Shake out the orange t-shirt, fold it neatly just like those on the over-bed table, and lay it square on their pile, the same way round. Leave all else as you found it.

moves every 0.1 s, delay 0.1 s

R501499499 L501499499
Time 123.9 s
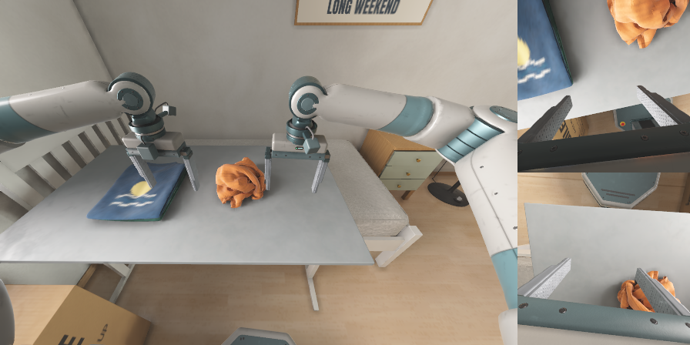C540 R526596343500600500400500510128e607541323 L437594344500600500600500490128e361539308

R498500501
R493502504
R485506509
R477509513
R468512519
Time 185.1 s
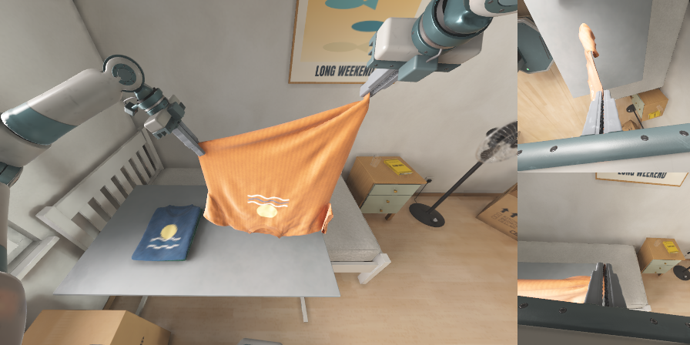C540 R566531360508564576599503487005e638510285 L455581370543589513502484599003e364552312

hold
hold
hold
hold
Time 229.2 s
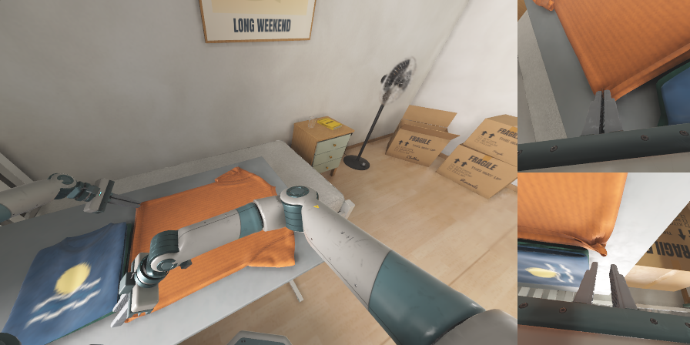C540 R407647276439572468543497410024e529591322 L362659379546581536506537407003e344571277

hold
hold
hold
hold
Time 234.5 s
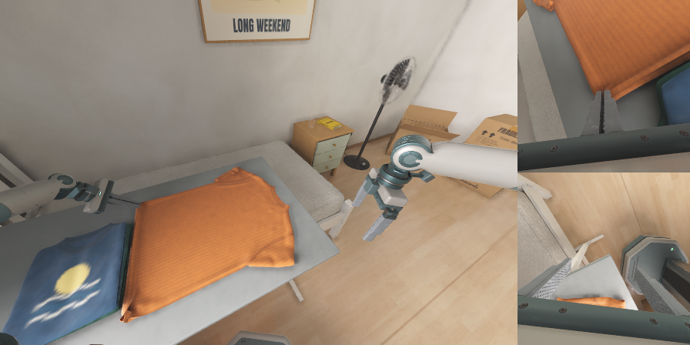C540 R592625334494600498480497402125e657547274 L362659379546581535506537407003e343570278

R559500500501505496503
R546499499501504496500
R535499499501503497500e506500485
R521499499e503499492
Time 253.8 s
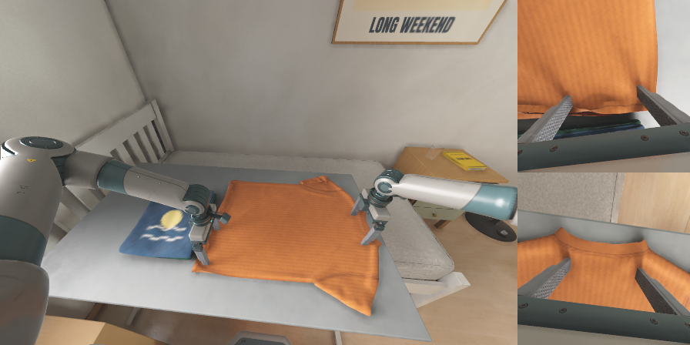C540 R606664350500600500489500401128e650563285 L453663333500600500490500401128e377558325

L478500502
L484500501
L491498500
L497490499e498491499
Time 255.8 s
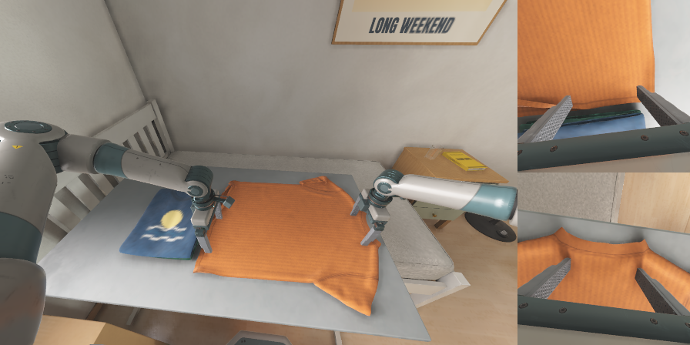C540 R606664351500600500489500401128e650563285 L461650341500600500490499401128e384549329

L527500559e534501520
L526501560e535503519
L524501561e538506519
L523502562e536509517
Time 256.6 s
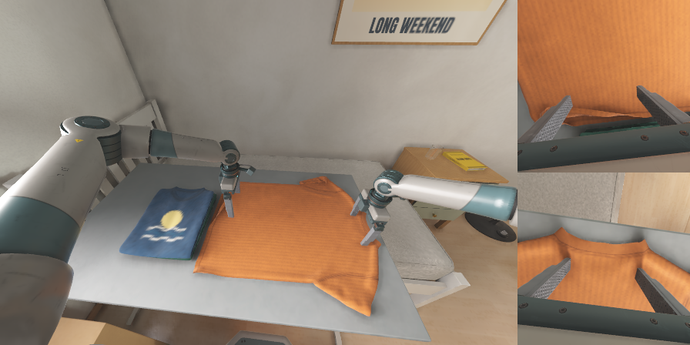C540 R606664350500600500489500401128e650563285 L475652379500600499490499401128e407553340

L509527552e538527510
L501533537
L493531523
L486522511
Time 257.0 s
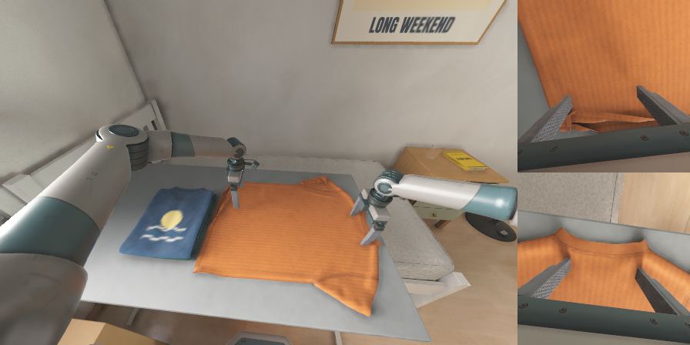C540 R606664350500600500489500401128e650563285 L477661393500600499490499401128e417561343

L481512506
L478504505
L478501505
L478500505
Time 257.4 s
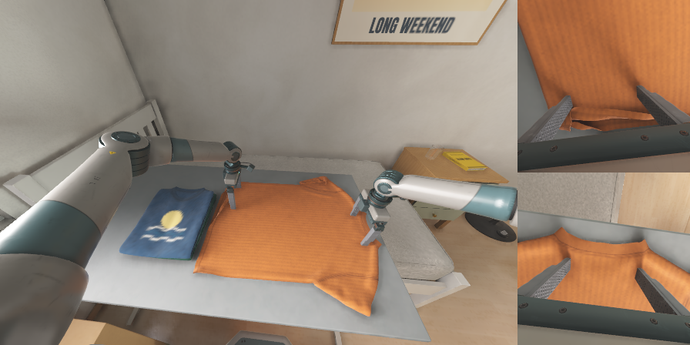C540 R606664350500600500489500401128e650563285 L470664395500600500490500401128e414563342

L478500506
L478500507
L479500507
L479500508
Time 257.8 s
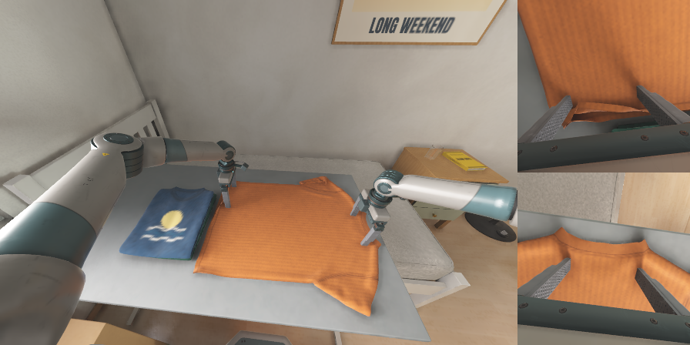C540 R606664350500600500489500401128e650563285 L464664398500600500490500401128e410564341

L479499510e497501499
L480499512
L482499513
L483500514
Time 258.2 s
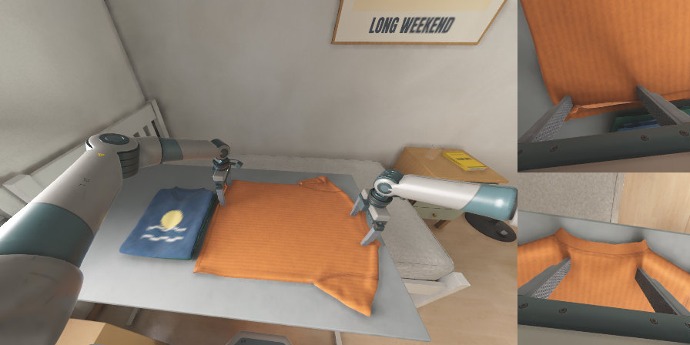C540 R606664350500600500489500401128e650563285 L459664401500600500490500401127e408563340

L485500514
L488500511
L493498506
L497492502
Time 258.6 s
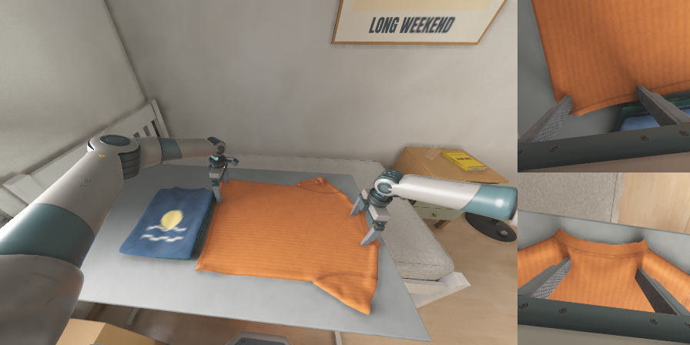C540 R606664350500600500489500401128e650563285 L455664405500600500489500401127e409565340

L500484502500499500495
L504472504501498500500
L508464507503496499487e502480502
L512464508505492499500
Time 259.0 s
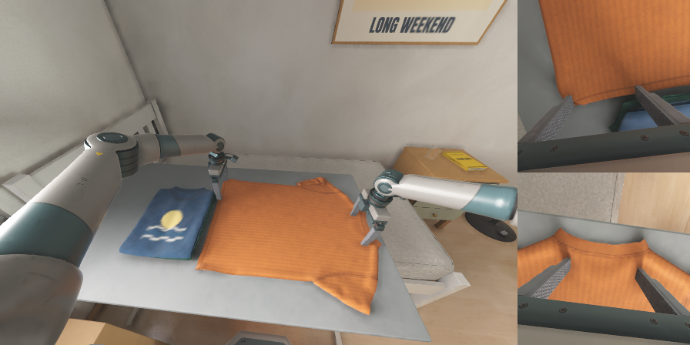C540 R606664350500600500489500401128e650563285 L456657406500600501491501400110e408561340

L514469509506488498486
L515479509507485498500
L515486510508484498494
L513492508507486498500
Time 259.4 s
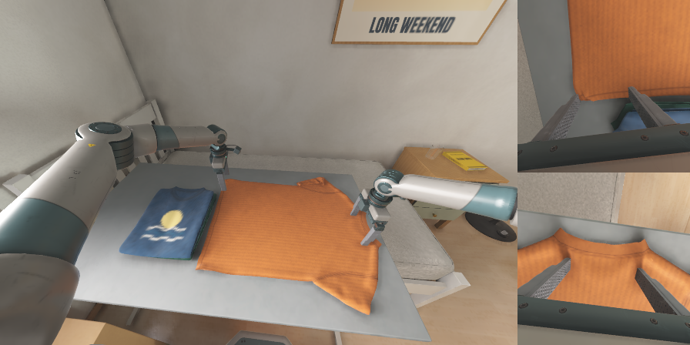C540 R606664350500600500489500401128e650563285 L460650409501600508505508400090e408555341

L510495506506489498500
L506497504504493499500
hold
L501499500
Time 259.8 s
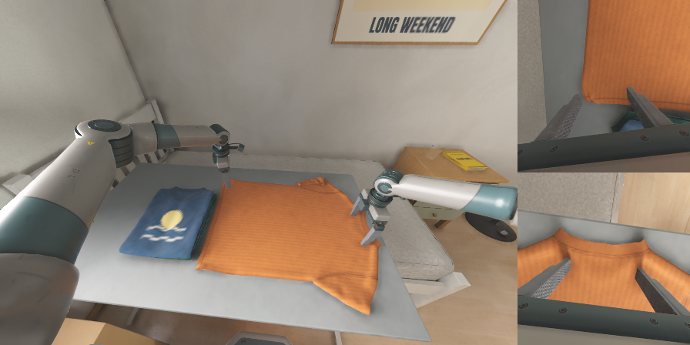C540 R606664350500600500489500401128e650563285 L463648411501599514515513402090e409555341

hold
hold
R499494499500500500497 L499499498499501500496
R499486499500500500492 L499499497498503500487
R497473501500501500500 L498499496497505501500
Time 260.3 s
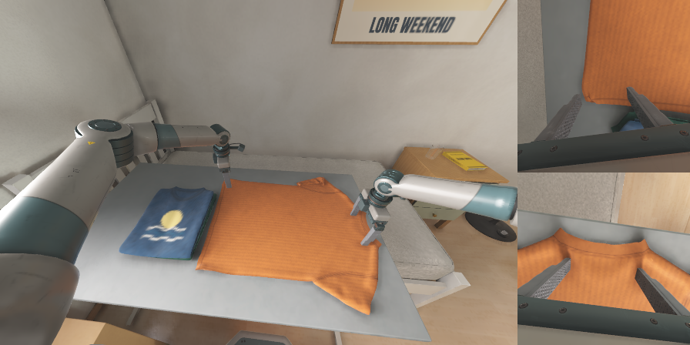C540 R606664350500600500489500401120e650563285 L463648411501599513515513402077e409555341

R495462503500503500490 L497499495496507501489
R491459510500509501488 L495499494495510502500
R487463517500516502489 L495500494494511501495
R484471524501522502500 L495500495495511501500
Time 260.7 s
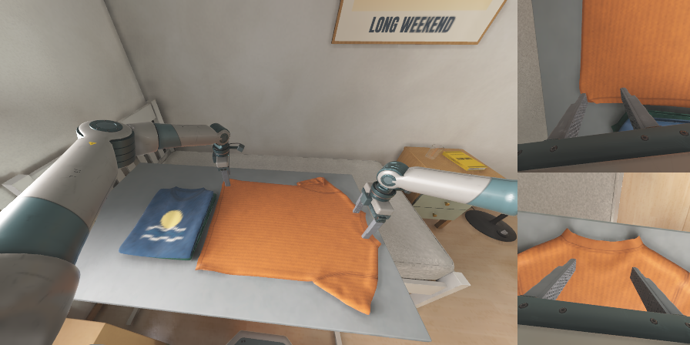C540 R605653352499600500484500401099e650558285 L462648410501600509507509401061e410555341

R484479527501525502494 L496500495495509501496
R486485528502526502500e485496521 L496500496497507501500
R487488528502526502495e484495522 L497500496497505501500
R488491528502526501500 L497500497498504500500
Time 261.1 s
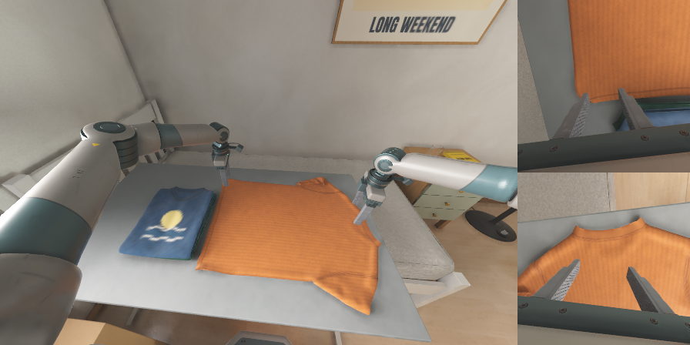C540 R600647360497600502459500409088e647557290 L461649409500600504497504400057e411556341

R489493528502526501496 L498500497498504500496
R490494528502525501500 L498500497
R490494528503525501496 L498500498499503500500
R490495528503526501500 Le506500502
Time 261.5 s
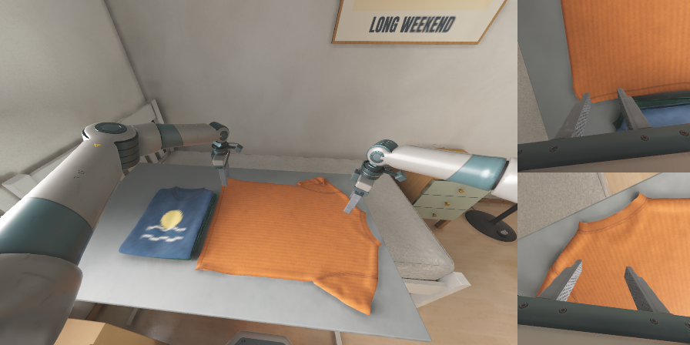C540 R597645369497600504435501424080e642556296 L461649408500600501493502400053e411557341

R490496528503526501500 L499500498499502500500
R491496529503526502500 L499499498
R492497529503526502495 L499500498499501500497
R492497528502526502500 L499499498500501500500
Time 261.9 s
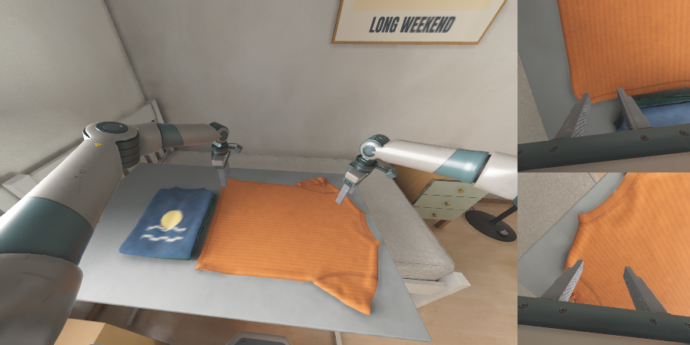C540 R594644378497600508417502445075e637557301 L460649408500600500491501400052e411556341

R492498528502526501500
R492498528502525501500 L499500498500501500500
R492498528503525501496e478501519
R492498528503526501500
